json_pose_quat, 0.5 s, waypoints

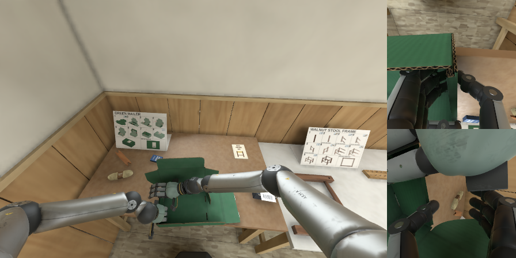R 432 199 904, 0 89 -46, -7 46 89, 50, tips 0 -30 143, 23 37 147, 0 38 147, -23 38 147. L 365 182 825, 26 -1 -97, 9 100 1, 4, tips 0 13 143, 23 -11 145, 0 -8 146, -23 -5 146. Base. Head 0 43. Camera 134 0 1661, 73 0 -68, 0 -100 0
{"right": {"position": [0.432, 0.199, 0.904], "rotation": [0.017, -0.031, 0.854, 0.520], "gripper": 0.050, "thumb": [0.000, -0.030, 0.143], "index": [0.023, 0.037, 0.147], "middle": [0.000, 0.038, 0.147], "ring": [-0.023, 0.038, 0.147]}, "left": {"position": [0.365, 0.182, 0.825], "rotation": [0.131, 0.044, 0.990, 0.000], "gripper": 0.004, "thumb": [0.000, 0.013, 0.143], "index": [0.023, -0.011, 0.145], "middle": [0.000, -0.008, 0.146], "ring": [-0.023, -0.005, 0.146]}, "base": [0.000, 0.000, 0.000], "head": [0.002, 0.749]}

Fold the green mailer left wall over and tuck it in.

{"right": {"position": [0.432, 0.196, 0.893], "rotation": [0.018, -0.028, 0.855, 0.517], "gripper": 0.092, "thumb": [0.000, -0.072, 0.141], "index": [0.023, 0.038, 0.147]}, "left": {"position": [0.365, 0.182, 0.826], "rotation": [0.130, 0.044, 0.991, -0.001], "gripper": 0.000, "thumb": [0.000, -0.013, 0.129], "index": [0.023, -0.001, 0.140], "middle": [0.000, 0.007, 0.139], "ring": [-0.023, 0.015, 0.135]}}
